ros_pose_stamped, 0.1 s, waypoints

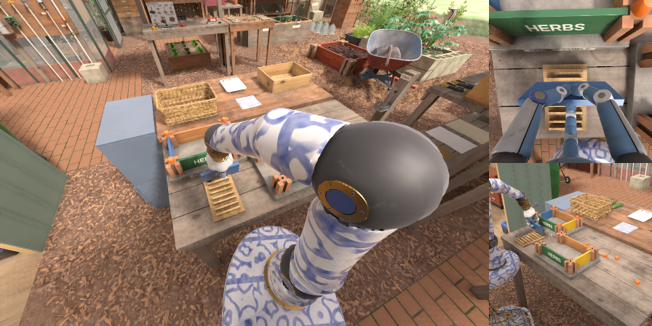R 422 216 129, 35 11 -93, -19 -96 -19, 7, tips 0 -6 146, 6 4 146, -18 11 147. Base. Camera 17 146 642, 64 -5 -77, -7 -100 0
pose: {position: {x: 0.4221, y: 0.2155, z: 0.1286}, orientation: {x: -0.976, y: 0.112, z: -0.172, w: 0.076}}
gripper: {position: 0.0066}
thumb: {thumb_x: 0.0000, thumb_y: -0.0060, thumb_z: 0.1463}
index: {index_x: 0.0061, index_y: 0.0038, index_z: 0.1458}
middle: {middle_x: -0.0176, middle_y: 0.0110, middle_z: 0.1472}
base: {forward: 0.0000, left: 0.0000, turn_left: 0.000}

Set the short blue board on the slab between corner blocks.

pose: {position: {x: 0.4221, y: 0.2172, z: 0.1358}, orientation: {x: -0.981, y: 0.078, z: -0.166, w: 0.070}}
gripper: {position: 0.0008}
thumb: {thumb_x: 0.0000, thumb_y: 0.0080, thumb_z: 0.1377}
index: {index_x: -0.0109, index_y: -0.0063, index_z: 0.1338}
middle: {middle_x: 0.0019, middle_y: -0.0015, middle_z: 0.1357}
base: {forward: 0.0004, left: 0.0001, turn_left: 0.000}
